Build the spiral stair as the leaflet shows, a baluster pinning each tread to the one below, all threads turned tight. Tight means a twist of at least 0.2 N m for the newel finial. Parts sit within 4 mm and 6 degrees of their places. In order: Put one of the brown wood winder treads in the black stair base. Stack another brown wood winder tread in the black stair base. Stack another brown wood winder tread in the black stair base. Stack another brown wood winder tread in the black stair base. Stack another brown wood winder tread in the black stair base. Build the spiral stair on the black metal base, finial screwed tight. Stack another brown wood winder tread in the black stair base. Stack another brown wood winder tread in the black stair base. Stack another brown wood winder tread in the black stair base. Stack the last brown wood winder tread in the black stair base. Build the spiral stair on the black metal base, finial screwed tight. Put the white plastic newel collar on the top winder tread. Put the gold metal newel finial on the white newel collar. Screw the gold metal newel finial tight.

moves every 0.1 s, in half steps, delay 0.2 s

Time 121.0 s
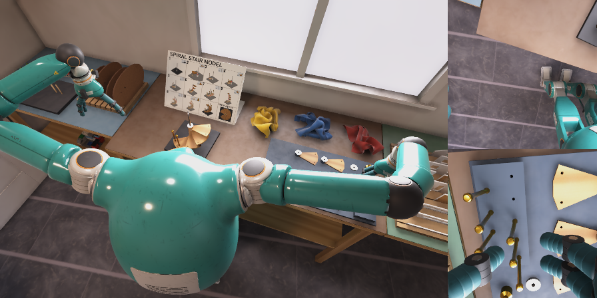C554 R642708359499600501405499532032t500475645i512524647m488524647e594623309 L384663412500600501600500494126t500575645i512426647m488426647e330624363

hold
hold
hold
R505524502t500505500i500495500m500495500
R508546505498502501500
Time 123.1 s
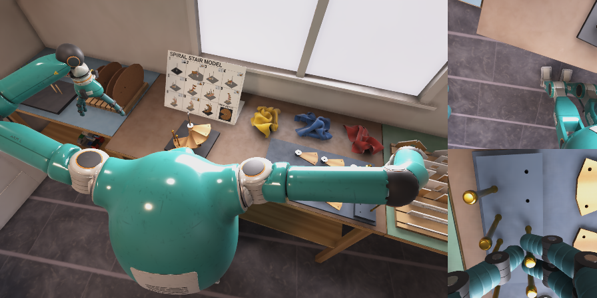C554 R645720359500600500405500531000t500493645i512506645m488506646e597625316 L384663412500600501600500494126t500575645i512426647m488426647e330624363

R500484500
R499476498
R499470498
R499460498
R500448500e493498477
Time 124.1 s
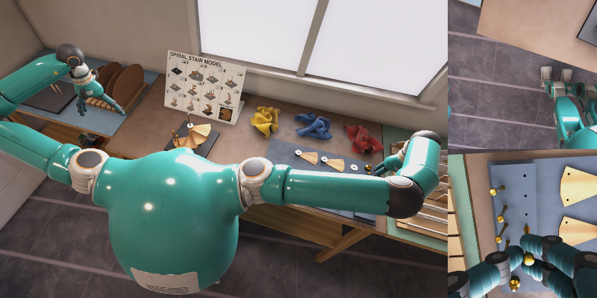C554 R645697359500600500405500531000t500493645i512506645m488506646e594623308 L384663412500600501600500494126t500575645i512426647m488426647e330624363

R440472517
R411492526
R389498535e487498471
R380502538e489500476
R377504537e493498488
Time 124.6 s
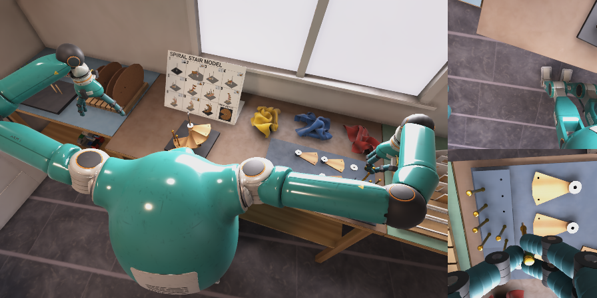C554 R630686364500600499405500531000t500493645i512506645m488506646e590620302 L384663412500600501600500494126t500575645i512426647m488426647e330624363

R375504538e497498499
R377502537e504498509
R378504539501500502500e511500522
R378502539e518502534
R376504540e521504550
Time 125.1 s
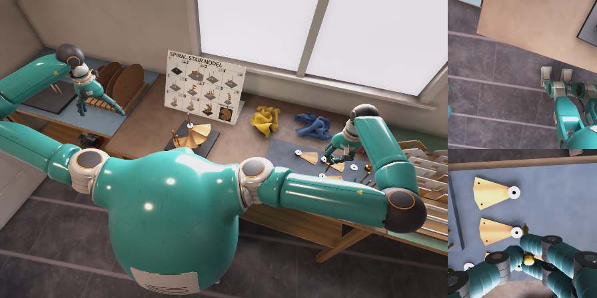C554 R596687373501600499405501531000t500493645i512506645m488506646e589619299 L384663412500600501600500494126t500575645i512426647m488426647e330624363

R376504540e524504566
R375504538e526508582
R375502538
R377502537
R375502538
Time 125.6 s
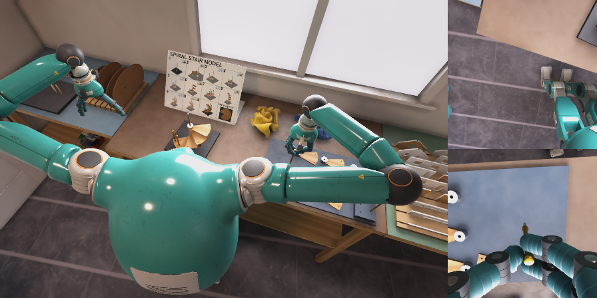C554 R563688384501600500405501531000t500493645i512506645m488506646e595620314 L384663412500600501600500494126t500575645i512426647m488426647e330624363

R375502538
R375502538
R375502538e457512659
R375504538e435506654
R375502538
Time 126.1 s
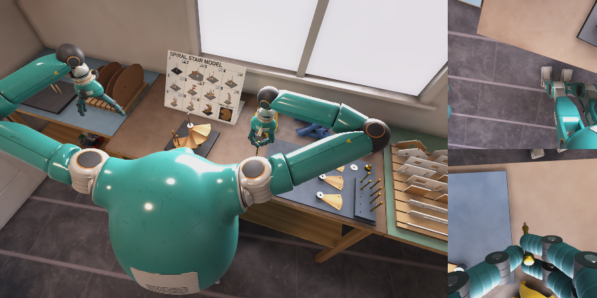C554 R529688393501600500405501531000t500493645i512506645m488506646e596625353 L384663412500600501600500494126t500575645i512426647m488426647e330624363

R376502535
R376502535
R375504536
R375502538e385500579
R376502535e383498563
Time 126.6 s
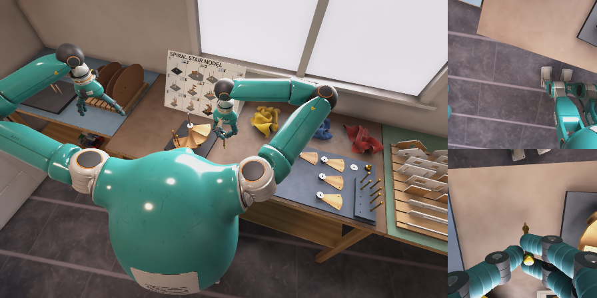C554 R496689403501600499405501531000t500493645i512506645m488506646e572627391 L384663412500600501600500494126t500575645i512426647m488426647e330624363

R378502535e383500552
R386506534e389506541
R408514527
R436520518
R468530510
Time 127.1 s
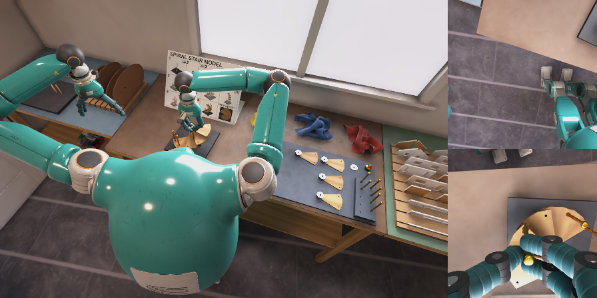C554 R463690413501600499405501531000t500493645i512506645m488506646e540628408 L384663412500600500600500494126t500575645i512426647m488426647e330624364

R487536505
R499532503
R501520502
R500514500
R499510498
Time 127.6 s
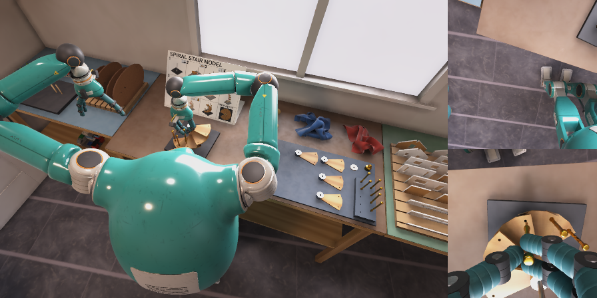C554 R457698415501600500405501531000t500493645i512506645m488506646e531633411 L384663412500600501600500494126t500575645i512426647m488426647e330624363

R500506500
hold
hold
hold
R500502500
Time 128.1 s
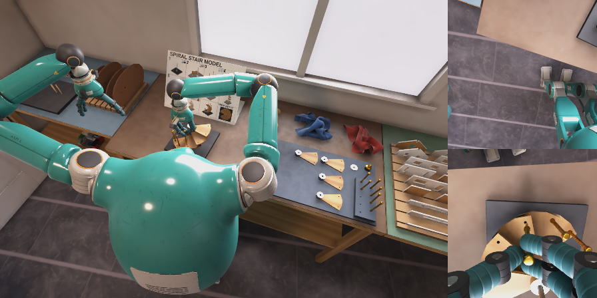C554 R457700415500600500405500531000t500493645i512506645m488506646e531634411 L384663412500600501600500494126t500575645i512426647m488426647e330624363

R500504500
R503506501
R503506501
R501506502
R500506500
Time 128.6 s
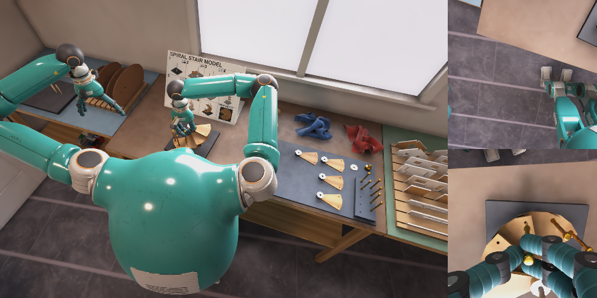C554 R457701415500600500405500531000t500493645i512506645m488506646e531635411 L384663412500600501600500494126t500575645i512426647m488426647e330624363

hold
hold
hold
hold
R503502501
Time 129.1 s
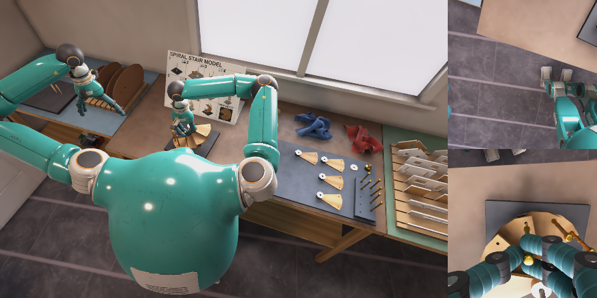C554 R457702415500600500405500531000t500493645i512506645m488506646e531635411 L384663412500600501600500494126t500575645i512426647m488426647e330624363

R503504501
R501506502
R501510502
R501514502
R500510500
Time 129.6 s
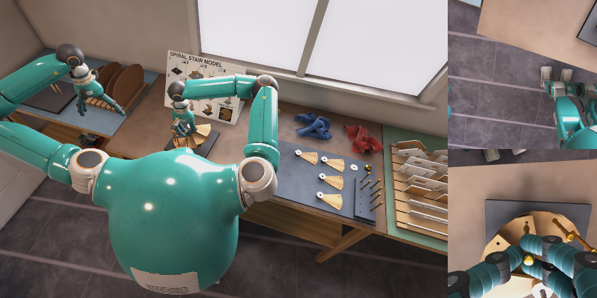C554 R457703415500600500405500531000t500493645i512506645m488506646e532636411 L384663412500600501600500494126t500575645i512426647m488426647e330624363

R500504500
hold
hold
R494506500
R490514502
R492514501
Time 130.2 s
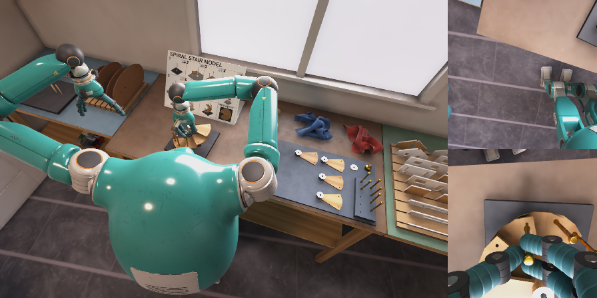C554 R457704415500600500405500531000t500493645i512506645m488506646e532637411 L384663412500600501600500494126t500575645i512426647m488426647e330624363

R496508500
R498508501
R500510500
R500510500
R502508499
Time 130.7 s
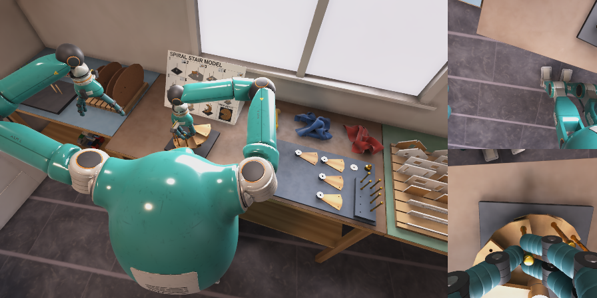C554 R456708416500600500405500531000t500493645i512506645m488506646e530639412 L384663412500600501600500494126t500575645i512426647m488426647e330624363

R506508498
R509506496
R510502498
R510500498
R510500498
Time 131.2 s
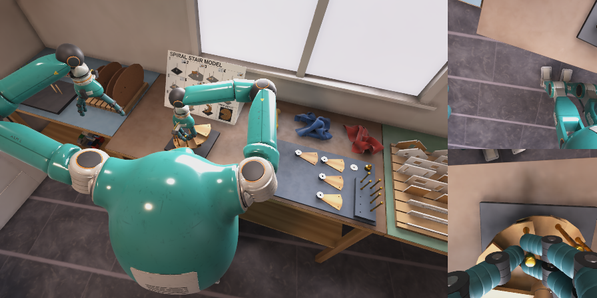C554 R457709415500600500405500531000t500493645i512506645m488506646e531640412 L384663412500600501600500494126t500575645i512426647m488426647e330624363

R508500499
hold
hold
hold
R494500502t500489501i500511501m500511501
R490502502t500488501i500512501m500512501
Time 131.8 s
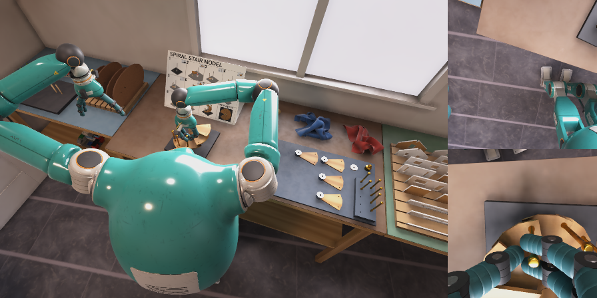C554 R459709415500600500405500531000t500493645i512506645m488506646e533640412 L384663412500600501600500494126t500575645i512426647m488426647e330624363

Re492494501
hold
hold
hold
R500482500
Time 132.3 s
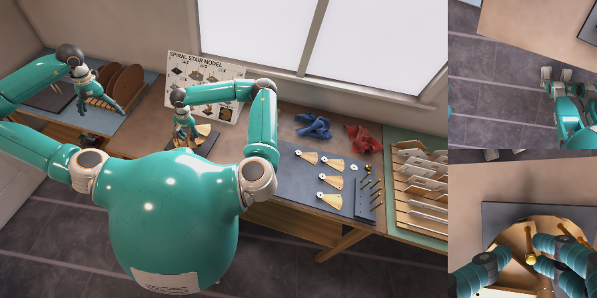C554 R458710415500600500405500531019t500481646i512517646m488517647e532639412 L384663412500600501600500494126t500575645i512426647m488426647e330624363

R500460500
R499432498
R503414497
R515424494
R533448491
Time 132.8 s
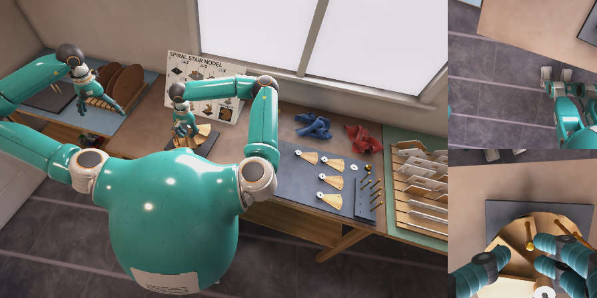C554 R458701415500600500405500531020t500481646i512518646m488518647e532635411 L384663412500600501600500494126t500575645i512426647m488426647e330624363

R566478483e566482481
R598498477e596492471
R618510471e614502458
R625512468e620506445
R629512467e622504429
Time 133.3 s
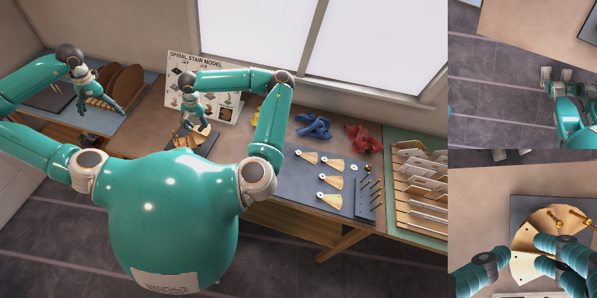C554 R471690412500600500405500531020t500481646i512518646m488518647e546628406 L384663412500600501600500494126t500575645i512426647m488426647e330624363

R627516468e616504416
R629512467
R627512468
R627514468
R627514468
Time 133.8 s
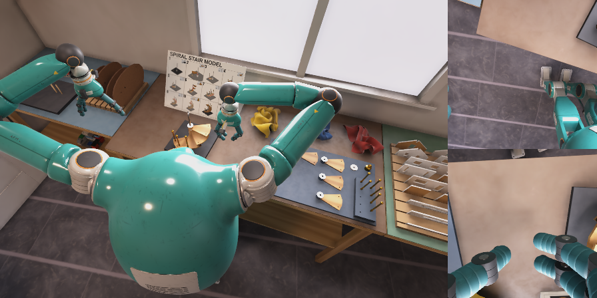C554 R506693403500600500405500531020t500481646i512518646m488518647e579629385 L384663412500600501600500494126t500575645i512426647m488426647e330624363

R631512466
R629512467
R631512466
R629512467
R629512467
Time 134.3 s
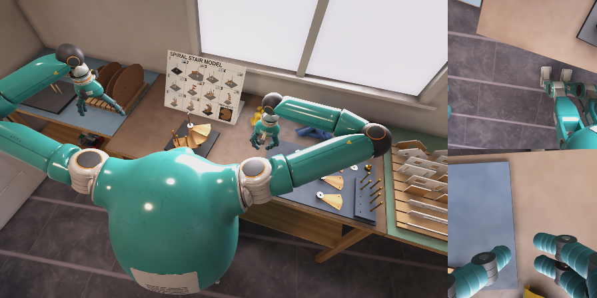C554 R540697394499600500405499531020t500481646i512518646m488518647e597626347 L384663412500600501600500494126t500575645i512426647m488426647e330624363

R628512465e483480397
R628512465e482486415
R627512468e482488436
R627510468e484488453
R626512466e488494468
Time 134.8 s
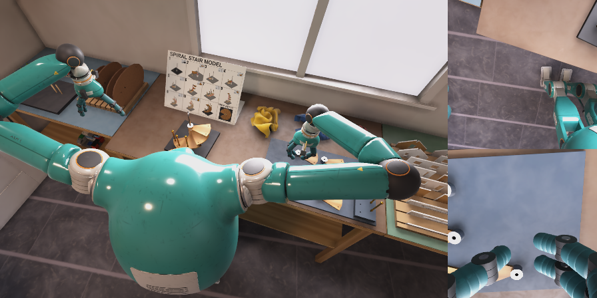C554 R575700385499600500405499531020t500481646i512518646m488518647e595620316 L384663412500600500600500494126t500575645i512426647m488426647e330624363

R627512468e493498477
R625512468
R627512468
R628514465
R624512467
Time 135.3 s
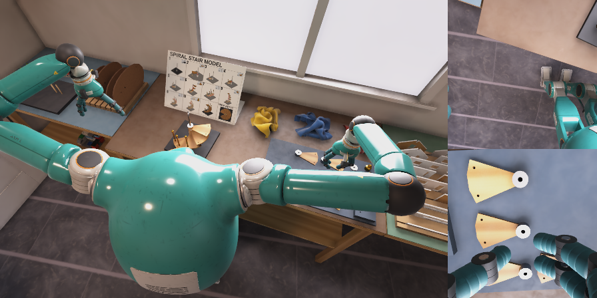C554 R610703376499600500405499531020t500481646i512518646m488518647e592619308 L384663412500600501600500494126t500575645i512426647m488426647e330624363

R621512468
R602516475
R576520481501500497500
R541514490
R514504497
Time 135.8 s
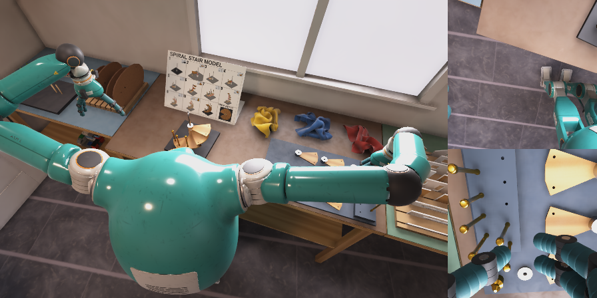C554 R642707368499600500405499531020t500481646i512518646m488518647e596622316 L384663412500600501600500494126t500575645i512426647m488426647e330624363

hold
hold
hold
hold
R503524501
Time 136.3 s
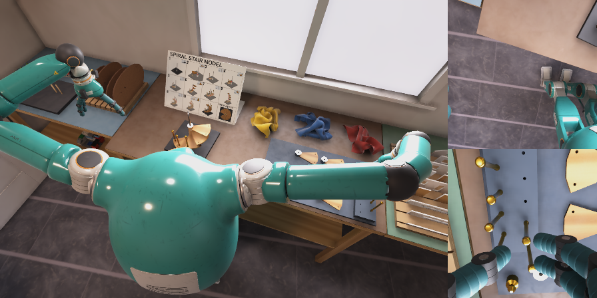C554 R647709366500600500405500531020t500481646i512518646m488518647e597623318 L384663412500600501600500494126t500575645i512426647m488426647e330624363

R503548503500498500500
R503554503
R503544501
R500526500
R499510498
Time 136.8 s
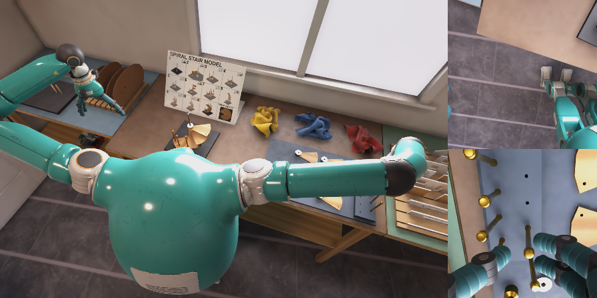C554 R648718367500600500405500530020t500481646i512518646m488518647e598625322 L384663412500600501600500494126t500575645i512426647m488426647e330624363

hold
hold
Rt500508500i500494500m500494500
Rt500509500m500493500
Rt500510499i500493500m500493500
Ri500492499m500492499
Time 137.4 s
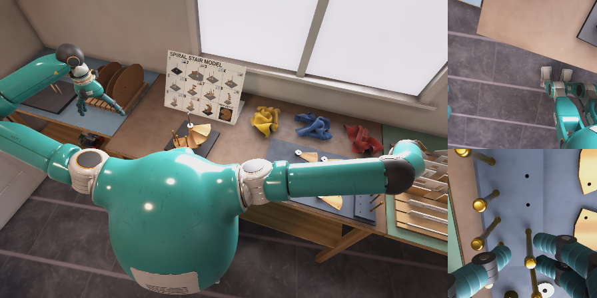C554 R648720366500600500405500531018t500483646i512517647m488517647e598625324 L384663412500600501600500494126t500575645i512426647m488426647e330624363

hold
hold
hold
hold
hold
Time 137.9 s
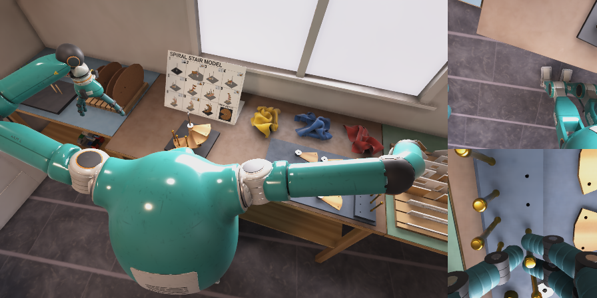C554 R648720366500600500405500531000t500492645i512507646m488506646e598625324 L384663412500600501600500494126t500575645i512426647m488426647e330624363

R500492500
R500484500
R500476500
R499468498
R499458498
R500448500
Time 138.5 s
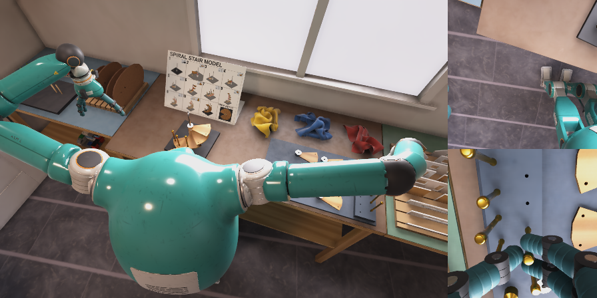C554 R648717366500600500405500530000t500492645i512506646m488506646e598625322 L384663412500600501600500494126t500575645i512426647m488426647e330624363

R500428500
R498408501e491492471
R496402500e492494473
R487412501
R467440509498496501500
